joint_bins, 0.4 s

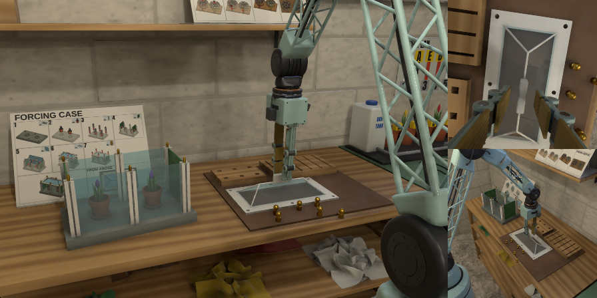R joints 44 22 118 0 40 86, 474 -433 98, 0 0 -100, -76 65 0, 45. Torso joints 17. Camera 74 658 550, 47 -83 -32, -87 -49 1

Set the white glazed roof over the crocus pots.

127 132 131 127 121 130 65 128
